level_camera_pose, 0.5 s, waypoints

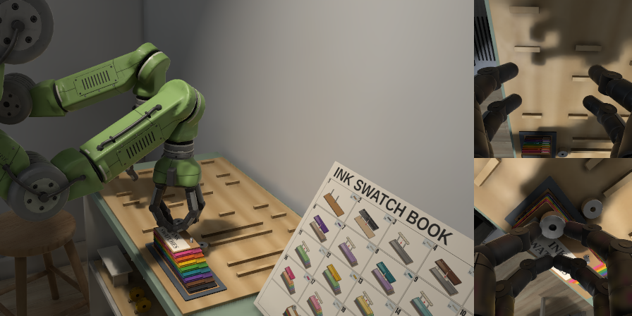R -96 554 979, -2 100 -8, 98 0 -18, 19, tips 18 -17 147, 18 18 146, -18 6 142, -18 -7 143. L -179 525 1181, 0 100 0, 88 0 48, 69, tips 18 42 147, 18 -42 147, -18 -42 147, -18 42 147. Base. Camera 1368, 2 38 93, 100 -5 0
R476639495498600492598500482019t500500500i500500500m500500500r500500500 L455631545500600500588500548069t500500500i500500500m500500500r500500500 B500500500

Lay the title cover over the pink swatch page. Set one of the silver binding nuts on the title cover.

R476639495499600492598500483029t500495499i500505500m500505500r500495500 Lm500499500
